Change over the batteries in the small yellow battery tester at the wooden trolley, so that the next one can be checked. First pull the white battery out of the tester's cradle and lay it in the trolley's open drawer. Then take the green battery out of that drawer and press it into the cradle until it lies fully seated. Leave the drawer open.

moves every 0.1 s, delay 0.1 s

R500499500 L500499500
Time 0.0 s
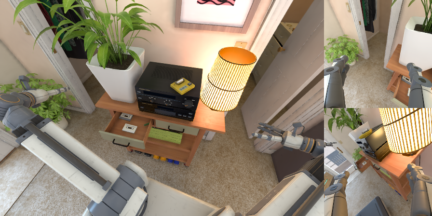C549 R618638336429531563570541559126t500425646i512574647m488574647e639618286 L367604368477548585597504524126t500575645i512426647m488426647e401584306

hold
hold
L500499499
R500499499
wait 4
R499499500t500501500i500499500m500499500 L501499500t500499500i500501500m500501500
R496497501501500499500t500509500i500491500m500491500 L508499502498501501500t500491500i500509500m500509500
R491495502t500512500i500488500m500488500 L517499504496502502500t500488500i500512500m500512500
R487492504501501498500t500511500i500489500m500489500 L524499506493503501500t500489500i500511500m500511500
R484491506502501498500t500508499i500490499m500490499 L529500508491504500500t500492500i500511500m500511500
R481490507503501497500t500507500i500489500m500489500 L534500510489506500500t500493500i500511500m500511500
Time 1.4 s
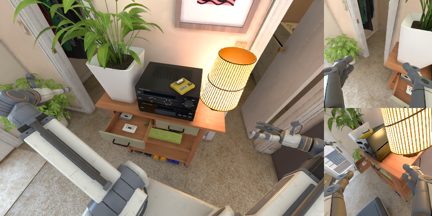C549 R614636337430532563571539559109t500436646i512562647m488562647e635616286 L373605370478552582597507522109t500564646i512437647m488437647e406583308

R480489507503501497500t500506500i500489500m500489500 L538500511487506501500t500494500i500511500m500511500
R477488509502501497500t500506500i500488500m500488500 L543499511486507502500t500494500i500511500m500511500
R475488511503501497500t500507500i500490500m500490500 L547500512486507502500t500494500i500511497m500511497
R473487512503501496500t500508500i500496500m500496500 L551500513486507503500t500493500i500511493m500511493
R472486513504501496500t500508500i500497500m500497500 L554500514487508505500t500492500i500512487m500512487
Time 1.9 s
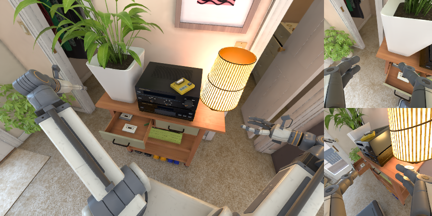C549 R603631342432533566574533559083t500446646i512546647m488546647e623611288 L394606375485569570599513509083t500554646i512454646m488454646e419575318

R470487516504502496500t500499500i500499500m500499500 L556501515488509506500t500491497i500512486m500512486
R468487518504501496500t500503500i500493499m500493499 L558501515489509507500t500491494i500511491m500511491
R467487519502500496500t500501500i500499500m500499500 L560501516491509507500t500491491i500511496m500511496
R468487521501499497500t500505500 L562501516493510507500t500490488i500510499m500510499
R467487524501499498500t500506500i500497500m500497500 L564502516492510506500t500489489i500511499m500511499
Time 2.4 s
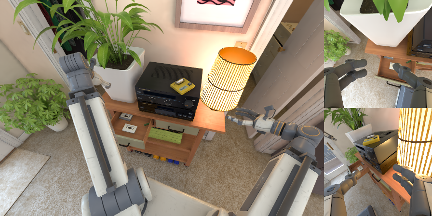C549 R587624351436534569577523560072t500452646i512541646m488541646e608606292 L423607383485581556597524491051t500541641i512472631m488472631e441571330

R466488525501499498500t500513499i500491499m500491499 L564502516491511504500t500491492i500506499m500506499
R465489526501499496500t500501500i500499500m500499500 L564502517489511503500t500493497i500505500m500505500
R464489526502500495500i500504500m500504500 L563502517487511502500t500494499
R465490527503501494500t500495500 L563502517487512501500t500495500
R465491528504502494500 L562502516487512501500t500492500
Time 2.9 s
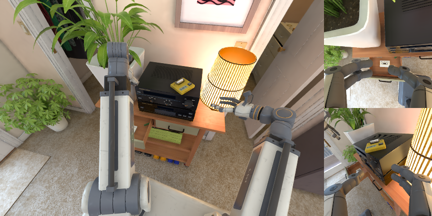C549 R569619364437537568577518561064t500458646i512539646m488539646e593600302 L457609392487589543590529468028t500527629i512482631m488482631e466567344

R465491529506503494500 L561502515487512500500
R466492529507504494500 L559501515488511500500t500494500
R467493528508505494500 L556502515489511500500t500499499i500502499m500502499
R468494527509505494500 L554502514489511499500t500498500i500500499m500500499
R469495526507503495500 L552502513490510498500t500499500
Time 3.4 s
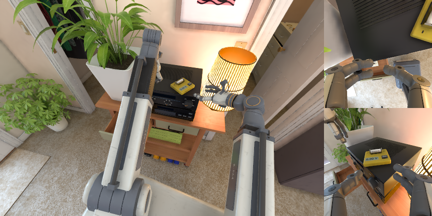C549 R551615380446537575582503558069t500456646i512542646m488542646e576597311 L488610400492597524581520444018t500519629i512483631m488483631e489563363

R471496527504502496500 L549501512491509498500i500499500m500499500
R474496526503501496500 L545501511491509498500
R476496524503501496500 L541501510492509498500
R479497521502501497500 L536500509493507498500
R481497519502501498500 L532500508494506498500
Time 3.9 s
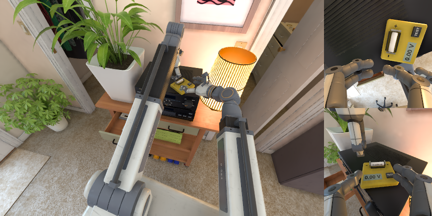C549 R535615394452535580584491554069t500456646i512542646m488542646e560598321 L511613406498600508570507429018t500518629i512483630m488483630e506563380

R484498516502501498500 L526500506495505499500
R487498512 L521500504497505499500
R493498506501500499500 L512500502498503499500
L504499500
hold
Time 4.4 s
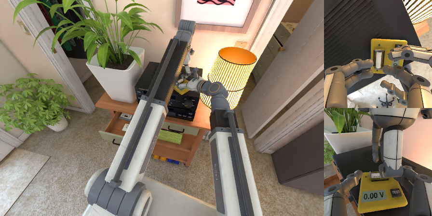C549 R528614402454534582584487553069t500456646i512542646m488542646e553598328 L524614409500600500563500422018t500518629i512483630m488483630e516562388

hold
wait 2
R500498498 L499497498
hold
hold
R500498499
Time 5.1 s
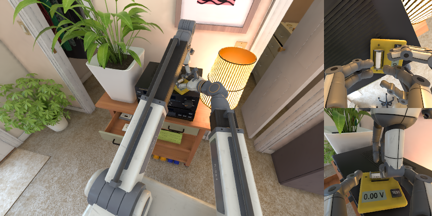C549 R528614402454534582584487553069t500456646i512542646m488542646e553598328 L524613409500600500563500423018t500518629i512483630m488483630e516562388

hold
R500499499 L500499499
R499503503 L500504499t500497499i500501500m500501500
R498508508500501500500 L499509498t500498500
R498512511 L499514498t500497499i500502500m500502500
R498514511 L499516499t500495497i500504498m500504498
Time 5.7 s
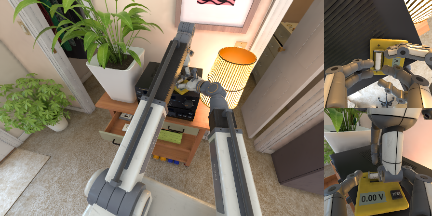C549 R527616405454534582584487552069t500456646i512542646m488542646e553599329 L524616409500600500563500423015t500516629i512484630m488484630e516564388

R499513506 L500515499t500499500i500501500m500501500
R500510502 L500512499t500502501
R500507499 L500508498
R500506499 L500504498i500499501m500499501
R500506499 L500502499
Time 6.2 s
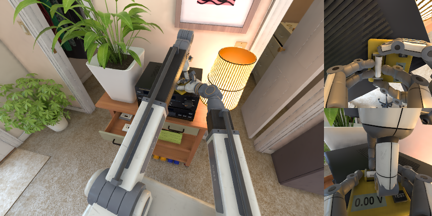C549 R529620408454533582584488552069t500457645i512542646m488542646e555603333 L526622409500600500564500423013t500516629i512486630m488486630e518569387

hold
Rt500498500
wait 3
Rt500497500 L500499501
Rt500497501m500500501
hold
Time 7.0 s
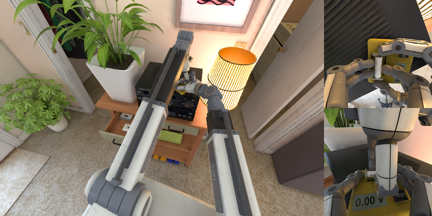C549 R529620408454533582584488552068t500457645i512542646m488543646e555603333 L526622409500600500564500423014t500517629i512485630m488485630e518570388

hold
Rt500497500 Lt500495500i500505500m500505500
Rt500496500m500501500
Lt500495500i500505500m500505500
Lt500501500i500505500m500505500
Lt500498498i500502498m500502498
Rt500496500 Lt500493495i500506496m500506496
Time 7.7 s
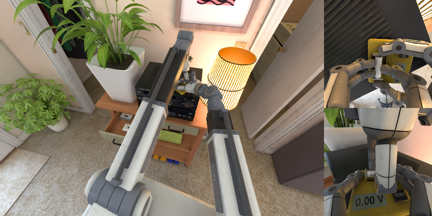C549 R529620408454533582584488552068t500457646i512542646m488542647e555603333 L526622409500600500564500423008t500514630i512489631m488489631e518570388

L501500500t500487492i500509494m500509494
Rm500502500 Lt500486491i500510494m500510494
Rt500495500 Li500511494m500511494
Lt500486491
hold
Li500512493m500512493
hold
Rt500494500
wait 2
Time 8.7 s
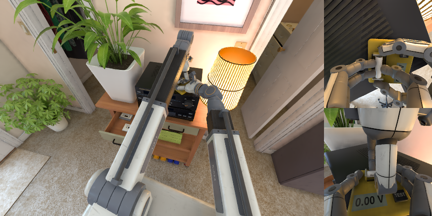C549 R529620408454533582585488552069t500457645i512542646m488543647e555603333 L526622409500600500564500423007t500513630i512489631m488489631e518570388

L500499500
Rm500502499 L500498500
hold
Rt500494500 L500497500
Rm500502500
L500496500
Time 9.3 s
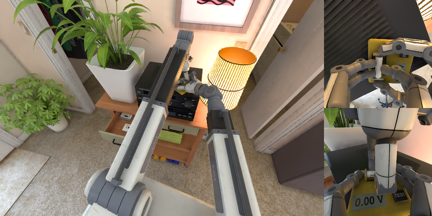C549 R529620408454533582584488552069t500456645i512542646m488543646e555603333 L526622409500600500564500423007t500514630i512489631m488489631e518570388

L500495500
L500494500
Rm500502501 L500493500
L500491500
L500489500
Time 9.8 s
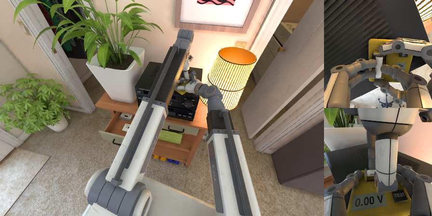C549 R529620408454533582585488552070t500456645i512542646m488543646e555603333 L526621409500600500564500423007t500514631i512490631m488490631e518569388

L500488500t500485489
L500487500
L500488500
L500490500
Rt500495501 L500492500
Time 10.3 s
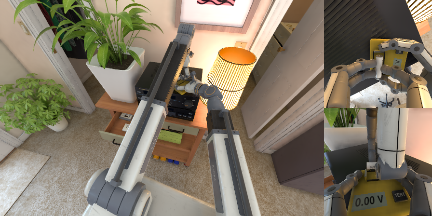C549 R529620408454533582585488552070t500456645i512542646m488543647e555603333 L526615410500600500563500423007t500514631i512490631m488490631e518564388

L500495500
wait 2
Rt500496500
Rt500501500i500497500m500497500
Rt500508500i500493500m500492500
Rt500513498i500489499m500488499 L500500500
Rt500511499i500494500m500491500 Lt500485488i500511494m500511494
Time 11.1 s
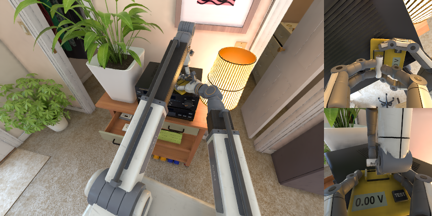C549 R529620408454533582584489552069t500456646i512540646m488543647e555603333 L526614409500600500564500423007t500514631i512490631m488490631e518562388

Rt500506499i500499500m500494499 L500500500
Ri500496500m500489499
Rt500502500i500497500m500490500
Rt500501500i500498500m500491500
R501501499t500499500m500493500 L499496500t500487491i500509495m500509495
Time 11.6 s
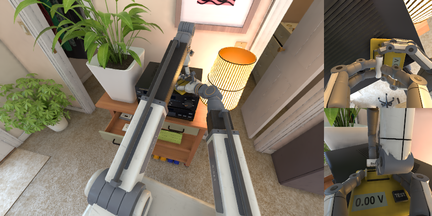C549 R529621408454533582584487552057t500463645i512533646m488541646e555603333 L526614409500600500563500423007t500514630i512489631m488489631e518563388

R502494496i500501500 L499489500t500489492i500508496m500508496
R505488491 L496485498501501500500t500490493i500506497m500507497
R511484483 L490484494t500491494m500506497
R517486475t500495500i500509500m500506500 L483487490502502500500t500492494i500505497
R522489469t500494500i500510500m500508500 L477493488503503501500m500505497
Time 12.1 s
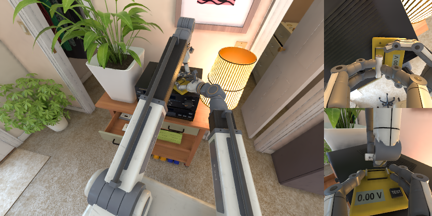C549 R530618404454534582584487552055t500462645i512533646m488535646e554601329 L522610408500600501562501422007t500513630i512489631m488489631e514560386

R522492469 L468498484505504501500t500493495
R517493475 L459498480506505501500
R510496484 L452498476506506501500i500505497
R504498493 L448499475506506502500
L447499475507506502500
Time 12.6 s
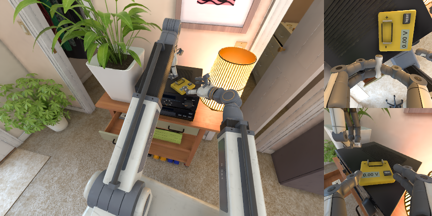C549 R541613391454534582584487552069t500456645i512542646m488542646e563597317 L506608400499600509556508418007t500513630i512489631m488489631e501558373

L447499475507507502500t500494496m500505497
L447499474506507502500
L448499474506506503500
L450500476506506503500
L453502479506506503500
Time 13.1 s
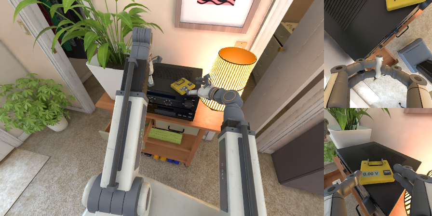C549 R541613391454534582584487553069t500456645i512543646m488542646e564597317 L478608388498598522546521414007t500514630i512489631m488489631e478561353

L455506483505506503500
L455512486503506504500
L457519490502506504500
L460525494501506504500
L463530499500506504500
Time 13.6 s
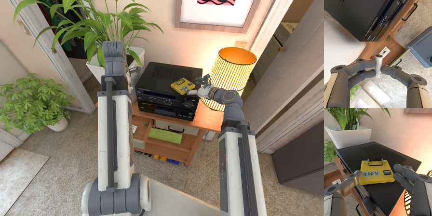C549 R541613391454534582584487553069t500456645i512543646m488542646e564597317 L455613380496595530535530411007t500514630i512489631m488489631e460568341

L466534503499506504500
L469537505499507505500
L471538506498507505500
L473538506497506504500
L475538506497505503500
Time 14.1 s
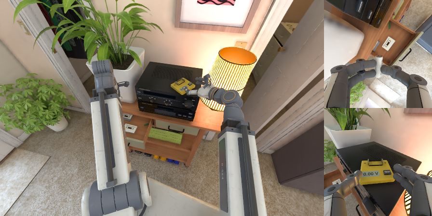C549 R541613391454534582584487553069t500456645i512543646m488542646e564597317 L437632381493595529521530407007t500514630i512489631m488489631e448583342

L477538505496505502500
L480539505495505501500
L481540504494505500500
L484541504493505500500
L485542504492505499500
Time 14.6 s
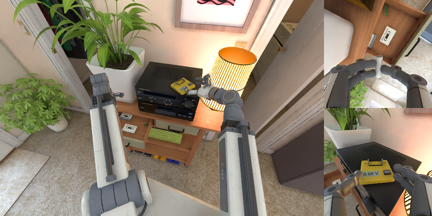C549 R541613391454534582584487553069t500456645i512543646m488542646e564597317 L425653385493597522512523403007t500514630i512489631m488489631e439598348

L487545504491505498500
L487546503490505497500
L488545502490505497500
L490537502492504497500
L493526502494503498500
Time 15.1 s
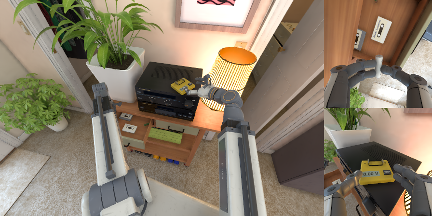C549 R541613391454534582584487553069t500456645i512543646m488542646e564597317 L418677386498600506503506400007t500514630i512489631m488489631e429616360

L496514501
L499505499
L500500498500500500500
hold
hold
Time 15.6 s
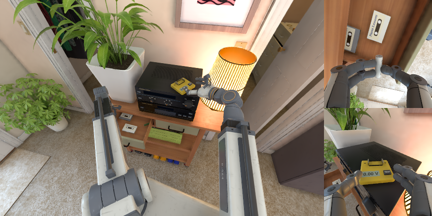C549 R541613391454534582584487552069t500456645i512543646m488542646e564597317 L416685387500600500500500400007t500514630i512489631m488489631e426623364

hold
hold
L501497499
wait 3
L500505499
L501514500
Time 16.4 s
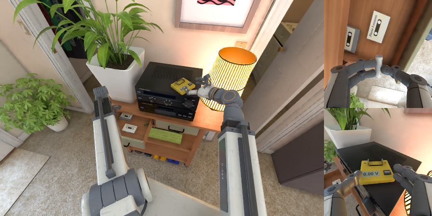C549 R541613391454534582584487552069t500456645i512543646m488542646e564597317 L416685387500600500500500400007t500514630i512489631m488489631e426622364

L501526501
L501535501500501500500
L501541500
L502541500
L501538500
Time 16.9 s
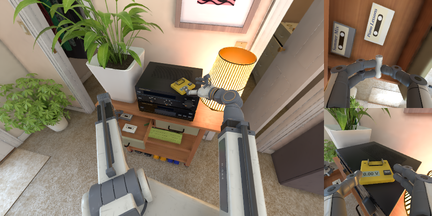C549 R541613391454534582584487552069t500456645i512543646m488542646e564597317 L416700387500600500500500400007t500514630i512489631m488489631e426635365

L501534499
L500526499
L500517499
L500510499
L501507499
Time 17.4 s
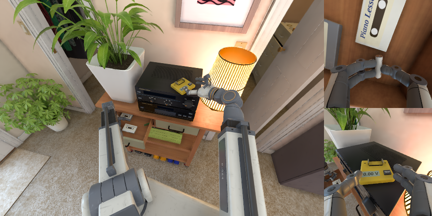C549 R541613391454534582584487552069t500456645i512543646m488542646e564597317 L416716388500600500500500400007t500514630i512489631m488489631e426648366

hold
Lt500496498i500503499m500504498
Lt500498500i500501500m500501500
Lt500501500i500499500m500499500
L500501499t500502500i500497500m500497500
Lt500504500i500496500m500496500
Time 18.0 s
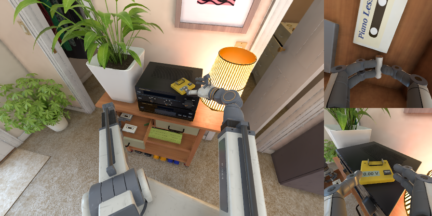C549 R541613391454534582584487552069t500456645i512543646m488542646e564597317 L416718388500600500500500400008t500514629i512489630m488489631e426650366

Lt500505501i500495501m500495501
Lt500505500i500494500m500494500
Lt500502500i500496500m500496500
hold
hold
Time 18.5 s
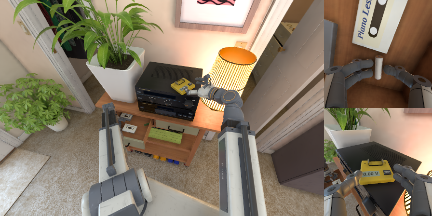C549 R541613391454534582584487552069t500456645i512543646m488542646e564597317 L416718387500600500500500400020t500520630i512482631m488482631e426650366

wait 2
L500492499
L501486499t500501500i500499500m500499500
L501484500
L503485500500500499500
L506486499501499498500
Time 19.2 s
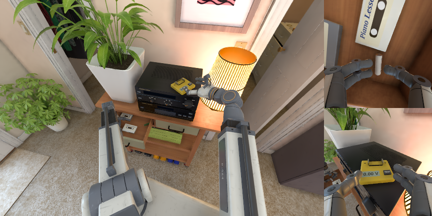C549 R541613391454534582584487552069t500456645i512543646m488542646e564597317 L417714387500600500500500400021t500520630i512481631m488481631e426647366

L509489499503498497500
L511492499503498496500
L513494499504497495500
L520496499505496493500
L527497498507495491500
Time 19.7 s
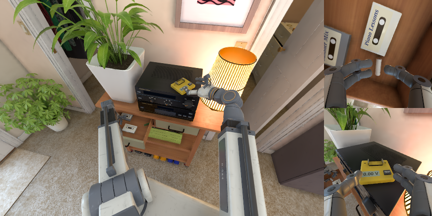C549 R541613391454534582584487552069t500456645i512543646m488542646e564597317 L421710388506600505503504400022t500520630i512481631m488481631e428643363

L534498497508494488500
L539497497509492485500
L541497497509492483500
L542497498509493483500
L542498498509493483500
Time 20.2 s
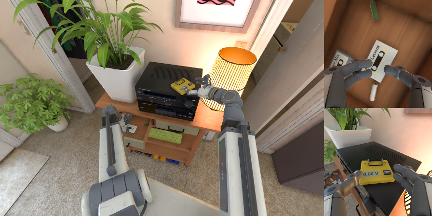C549 R541613391454534582584487552069t500456645i512543646m488542646e564597317 L440709387526594521517516403022t500520630i512481631m488481631e433644353

L541497497509493483500
L539497497508493484500
L537497498506494485500
L529498498505496488500
L519499498504497491500
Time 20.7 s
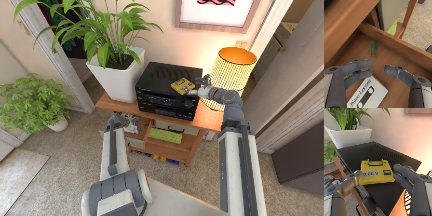C549 R541613391454534582584487552069t500456645i512543646m488542646e564597317 L461707387548579538535522409022t500520630i512481631m488481631e440649343

L509499499
hold
hold
hold
L502502504
L503506509
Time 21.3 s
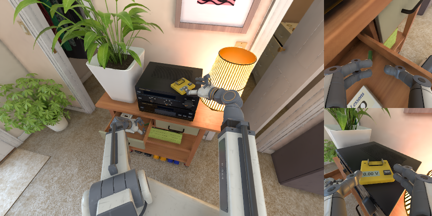C549 R541613391454534582584487552069t500456645i512543646m488542646e564597317 L466707387553574542539522411022t500520630i512481631m488481631e442652340

L505510514
L505511515
L505512516500499500500
L504511515
L504510512
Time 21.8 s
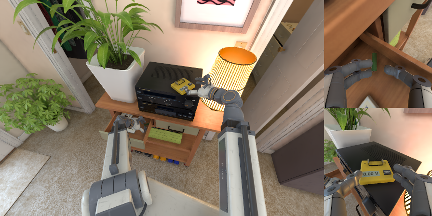C549 R541613391454534582584487552069t500456645i512543646m488542646e564597317 L468712394553574542539522411022t500520630i512481631m488481631e443657347

L503508508
L502506505
L501504504
hold
hold
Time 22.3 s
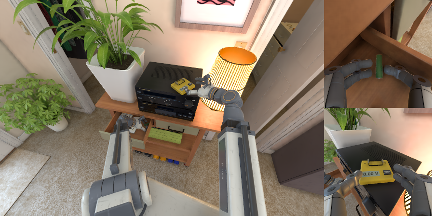C549 R541613391454534582584487552069t500456645i512543646m488542646e564597317 L470717399553574542540522411022t500520629i512481631m488481631e444661352

hold
Lt500495501i500505500m500505500
L500501500
Lt500495500i500505500m500505500
Lt500496500i500505500m500506500
hold
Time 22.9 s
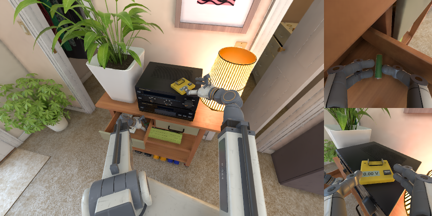C549 R541613391454534582584487552069t500456645i512543646m488542646e564597317 L469717399552574542540522411014t500516630i512486631m488483631e444661352

L501501499t500497500
Lt500500499i500502499m500503499
Lt500497497i500503498m500505498
Lt500496497i500504498m500506498
Li500504498m500506498
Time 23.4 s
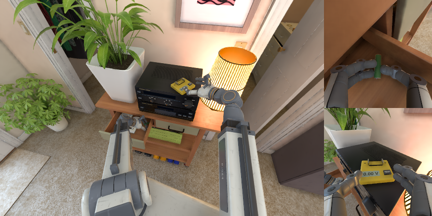C549 R541613391454534582584487552069t500456645i512543646m488542646e564597317 L470717399552574542540523411008t500513629i512490630m488485630e444661352

hold
L500501497499501500500
L499501496499501502500
L499501495498502505500i500501500
L498501494498503506500
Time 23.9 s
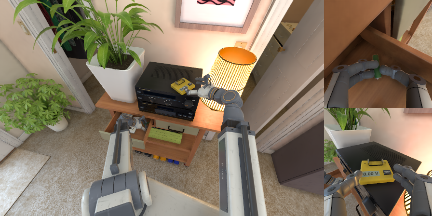C549 R541613391454534582584487552069t500456645i512543646m488542646e564597317 L469717399551575541538523411004t500511628i512493628m488486629e444660352

R500499499 L498500493498503506500
L497500492497503508500
L497500491496504510500i500500501m500504500
L496500490495506511500t500498499
L496501488495507512500i500499502m500503500
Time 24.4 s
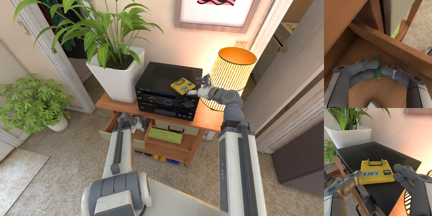C549 R541613391454534582584487552069t500456645i512543646m488542646e564597317 L468717395542584534529523407004t500512629i512494628m488487630e448656352

L496501488494507513500t500499499i500498502
L495502487493508514500i500497503m500502499
L495502487493508514500i500496504
L495502486493508514500t500500499
L495503486492508514500m500502499
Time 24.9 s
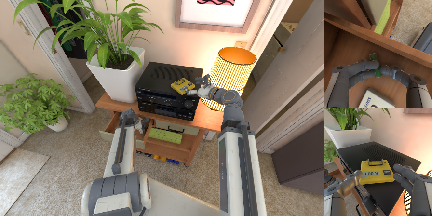C549 R541613391454534582584487552069t500456645i512543646m488542646e564597317 L465718389525595520512518402005t500512629i512493627m488487631e453651354

L495503487492508513500t500499499m500503498
L495504488492508512500t500497499i500499504
L495505488492507511500t500496498m500504497
L496505489493506510500
L496505490494505508500i500498506
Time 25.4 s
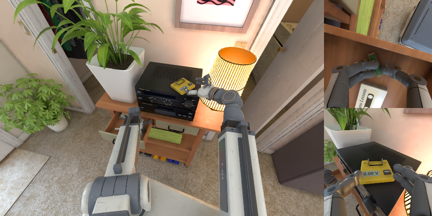C549 R541613391454534582584487552069t500456645i512543646m488542646e564597317 L462718383506600506496506400005t500513629i512493625m488488631e460649356

L497505493495504505500t500498499i500498504m500502499
L498504496497502503500t500501500i500498501m500500501
Lt500502500i500495502m500499500
Lt500504500i500493502m500497500
Lt500505500i500492504m500495500
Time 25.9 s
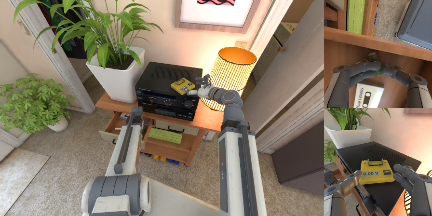C549 R541613391454534582584487552069t500456645i512543646m488542646e564597317 L461718381500600501492501400005t500514629i512496622m488487631e463649357

L500502499t500506500i500489506m500494500
Lt500504500i500485509m500496500
Li500483511m500498500
Li500481511
Li500481512
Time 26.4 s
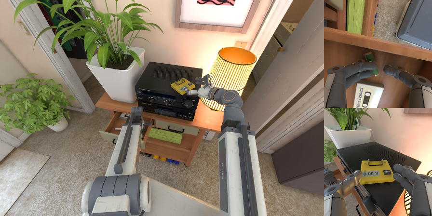C549 R541613391454534582584487552069t500456645i512543646m488542646e564597317 L462718381500600501492501400017t500520629i512489623m488480631e463649357

Li500481512m500502499
Li500481512
L501505499m500503499
L502505499i500483511
L504505499i500484511m500504498
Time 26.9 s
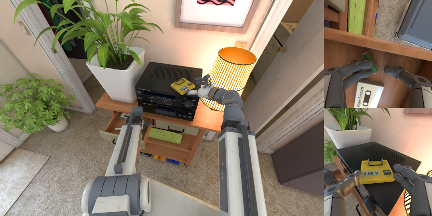C549 R541613391454534582584487552069t500456645i512543646m488542646e564597317 L462717381501600502492502400022t500520629i512481627m488479631e463648357

L504505499i500485511
L503506499i500485511
L502506499i500486511m500504499
Li500487511
Lm500501500
